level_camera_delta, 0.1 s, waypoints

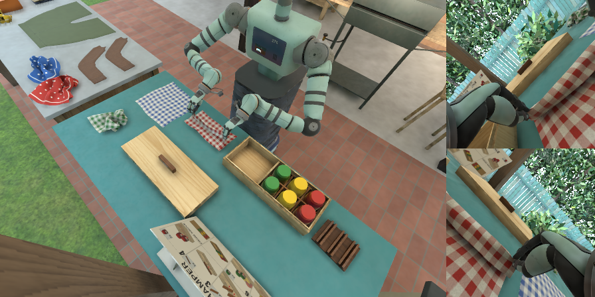R -99 810 762, -22 95 -24, -65 -33 -68, 0, tips 12 36 102, 17 46 105, 4 46 104. L 66 808 610, -23 94 -23, 65 33 69, 0, tips 11 -36 104, 17 -44 106, 3 -42 104. Base. Camera 1646, 6 83 55, 100 -7 0

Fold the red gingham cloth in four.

R510515511498499503500t502508497i500493498m500500500 L511515511496500502500t503489496i499511496m501504498 B500500500
